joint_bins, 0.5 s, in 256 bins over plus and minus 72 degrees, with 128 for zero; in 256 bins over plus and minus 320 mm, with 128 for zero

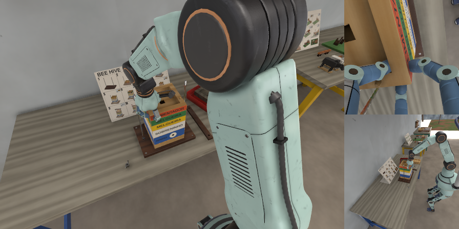R joints -2 16 105 -12 44 -116, 483 -17 1006, 13 -13 -98, -57 80 -18, 22, tips 0 -20 146, 17 8 145, -16 8 145. Torso joints 272. Base. Camera 40 167 1521, 57 -37 -74, -54 -84 0

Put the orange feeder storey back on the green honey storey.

128 128 128 129 128 127 49 128 115 136 141 136 136 115 136 137 128 128 128 128
